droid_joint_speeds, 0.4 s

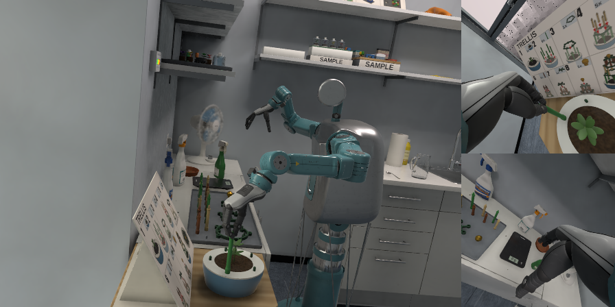R joints 86 66 -36 132 81 -107 55, 410 -291 347, 0 0 -100, 100 0 0, 96, tips 15 -12 123, 21 106 124, 4 106 125. L joints 81 89 -72 66 73 -55 27, 440 745 192, 2 3 -100, -71 -71 -4, 0, tips 15 -39 125, 21 -53 126, 4 -56 125. Torso joints 283. Base. Camera 408 1713 607, 6 -98 -20, -99 -9 12

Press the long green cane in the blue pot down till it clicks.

[0.00, 0.01, 0.00, 0.00, 0.00, 0.00, 0.00, 0.00, 0.000, 0.000, 0.000, 0.000, 0.000, 0.000, 0.000, 0.000, 0.000, 0.01, 0.00, 0.01, -0.01, 0.00, -0.02, -0.02, 0.94, -0.001, 0.014, 0.003, -0.001, -0.014, 0.003, -0.001, -0.010, 0.002, 0.000, 0.000, 0.000, 0.000]
